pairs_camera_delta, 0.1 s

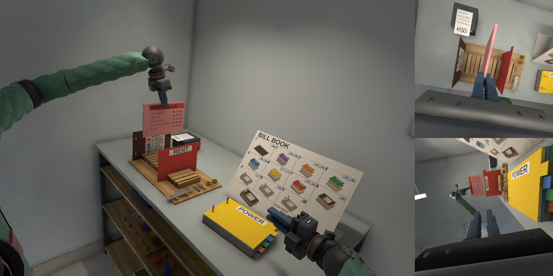R 185 219 736, -60 -36 71, -4 90 43, 14. L -188 -149 1138, 14 84 52, 63 33 -70, 4. Base. Camera 605, 10 -93 -36

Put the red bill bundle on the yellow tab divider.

R: position x=-33 y=-39 z=+16 rotation rx=+8.1 ry=-4.4 rz=-3.0 | L: position x=+13 y=-8 z=-37 rotation rx=-6.2 ry=+4.0 rz=+0.4 grip=-4 | base forward=+0 left=+0 turn_left=+0.0
